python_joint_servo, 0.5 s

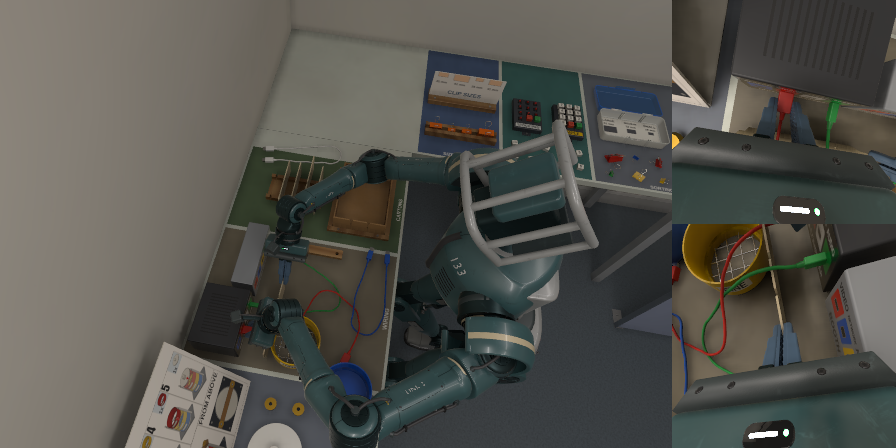R joints 61 18 -60 80 -100 75 -37, 521 29 53, 2 58 -81, 100 -4 0, 2. L joints 104 38 -120 98 -109 54 68, 573 183 58, 47 -1 -88, -3 -100 0, 19. Torso joints 304. Base. Camera 353 508 1221, 4 -50 -87, -99 -15 4
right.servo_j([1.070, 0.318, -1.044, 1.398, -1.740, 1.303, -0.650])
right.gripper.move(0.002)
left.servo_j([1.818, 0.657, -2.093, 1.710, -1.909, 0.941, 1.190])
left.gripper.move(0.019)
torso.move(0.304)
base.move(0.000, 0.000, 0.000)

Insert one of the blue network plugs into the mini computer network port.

right.servo_j([1.070, 0.319, -1.044, 1.399, -1.739, 1.302, -0.650])
right.gripper.move(0.000)
left.servo_j([1.830, 0.665, -2.091, 1.727, -1.905, 0.952, 1.194])
left.gripper.move(0.034)
